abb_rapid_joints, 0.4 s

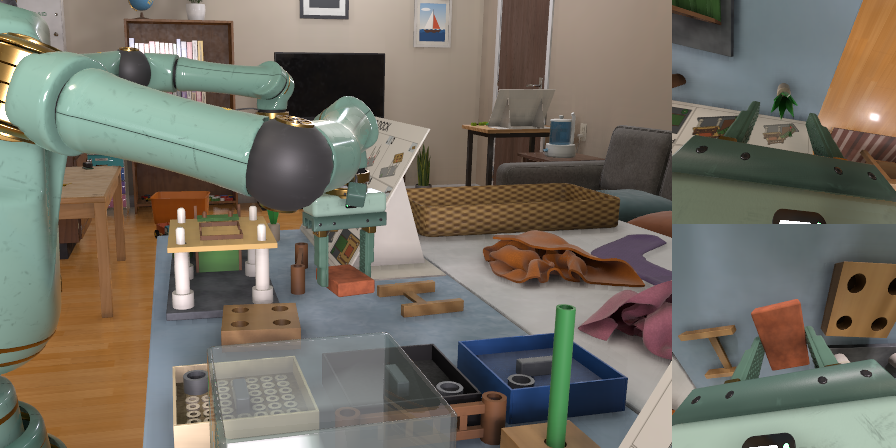R joints 83 51 -74 106 -140 114 113, 508 -256 73, 0 0 -100, -99 14 0, 55. L joints 109 31 -101 64 129 -102 44, 642 253 126, 0 1 -100, 34 94 0, 66. Torso joints 222. Base. Camera -1 -1081 360, 50 84 -21, 86 -51 0
T_ROB_R: MoveAbsJ [82.8,51.1,-73.7,105.8,-140.1,114.2,113.0], vmax, fine, tool0;
T_ROB_R: g_MoveTo 55.5;
T_ROB_L: MoveAbsJ [108.6,31.4,-101.2,64.3,129.1,-101.8,43.7], vmax, fine, tool0;
T_ROB_L: g_MoveTo 65.6;
Set_torso [222.3];
Set_base [0.0,0.0,0.0];

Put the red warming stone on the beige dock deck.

T_ROB_R: MoveAbsJ [88.4,51.4,-73.5,106.5,-138.4,119.9,110.7], vmax, fine, tool0;
T_ROB_R: g_MoveTo 45.4;
T_ROB_L: MoveAbsJ [108.5,31.5,-101.2,64.4,129.0,-101.7,43.7], vmax, fine, tool0;
Set_base [0.1,0.1,0.0];
